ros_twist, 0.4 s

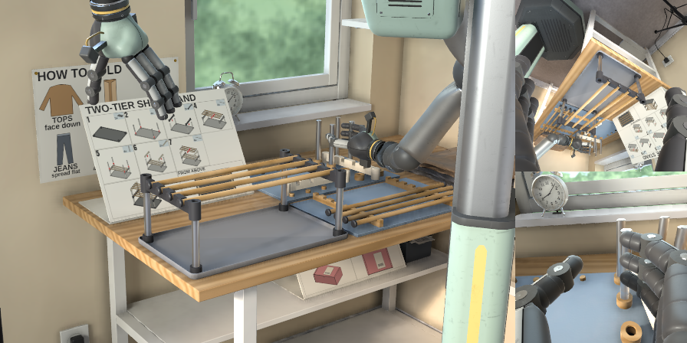R 295 -601 129, 79 -61 5, -61 -79 2, 36, tips 0 -28 145, 23 26 147, 0 26 147, -23 27 147. L 460 362 404, -4 -26 -96, 99 -14 0, 126, tips 0 76 145, 23 -74 147, 0 -74 147, -23 -74 147. Base. Camera -114 1518 666, 28 -92 -29, -96 -29 1

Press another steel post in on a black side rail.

right_twist: {linear: {x: -0.010, y: -0.070, z: -0.047}, angular: {x: 0.08, y: 0.03, z: -0.35}}
right_gripper: {position: 0.037}
right_thumb: {thumb_x: 0.000, thumb_y: 0.000, thumb_z: 0.000}
right_index: {index_x: 0.000, index_y: 0.000, index_z: 0.000}
right_middle: {middle_x: 0.000, middle_y: 0.000, middle_z: 0.000}
right_ring: {ring_x: 0.000, ring_y: 0.000, ring_z: 0.000}
left_twist: {linear: {x: 0.001, y: 0.000, z: 0.000}, angular: {x: 0.00, y: 0.00, z: 0.00}}
left_gripper: {position: 0.126}
left_thumb: {thumb_x: 0.000, thumb_y: 0.000, thumb_z: 0.000}
left_index: {index_x: 0.000, index_y: 0.000, index_z: 0.000}
left_middle: {middle_x: 0.000, middle_y: 0.000, middle_z: 0.000}
left_ring: {ring_x: 0.000, ring_y: 0.000, ring_z: 0.000}
cmd_vel: {linear: {x: 0.000, y: 0.000}, angular: {z: 0.000}}
